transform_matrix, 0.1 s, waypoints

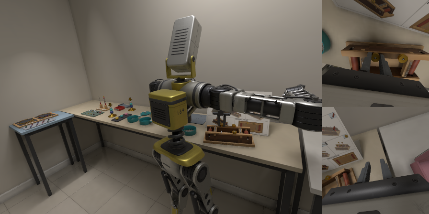R 439 -396 219, 70 12 -70, 18 -98 0, 29. L 369 -39 92, -1 0 -100, 33 -94 0, 22. Base. Camera -583 -589 592, 60 74 -31, 75 -65 -11
right matrix: 0.691 0.177 0.701 0.439 0.127 -0.984 0.124 -0.396 0.711 0.003 -0.703 0.219; gripper: 0.029
left matrix: 0.945 0.328 -0.007 0.369 0.328 -0.945 -0.005 -0.039 -0.008 0.002 -1.000 0.092; gripper: 0.022
base: 0.000 0.000 0.000

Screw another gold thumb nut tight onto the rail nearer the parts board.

right matrix: 0.694 0.178 0.698 0.439 0.128 -0.984 0.124 -0.396 0.708 0.003 -0.706 0.218
left matrix: 0.828 -0.561 -0.006 0.369 -0.561 -0.828 0.000 -0.038 -0.005 0.003 -1.000 0.093; gripper: 0.014
